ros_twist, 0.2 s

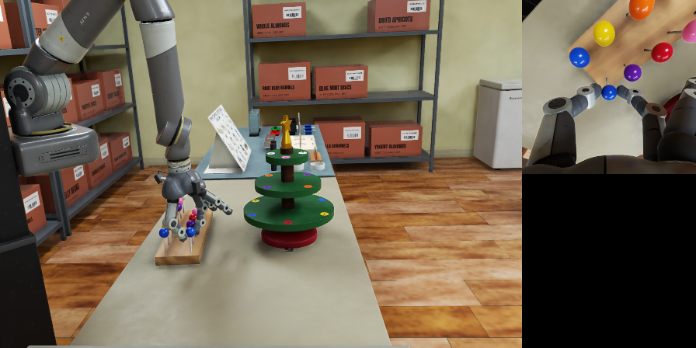R 313 -223 91, 7 1 -100, 99 11 7, 24, tips 0 -25 176, 30 125 157, 0 23 179, -30 125 157. Base. Camera -308 -1205 580, 65 71 -28, 73 -68 -4

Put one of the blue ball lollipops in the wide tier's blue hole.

twist: {linear: {x: -0.004, y: 0.001, z: 0.019}, angular: {x: 0.00, y: 0.00, z: 0.00}}
gripper: {position: 0.009}
thumb: {thumb_x: 0.000, thumb_y: -0.002, thumb_z: -0.003}
index: {index_x: 0.000, index_y: -0.020, index_z: 0.019}
middle: {middle_x: 0.000, middle_y: -0.018, middle_z: -0.012}
ring: {ring_x: 0.000, ring_y: -0.035, ring_z: 0.030}
cmd_vel: {linear: {x: 0.000, y: 0.000}, angular: {z: 0.00}}
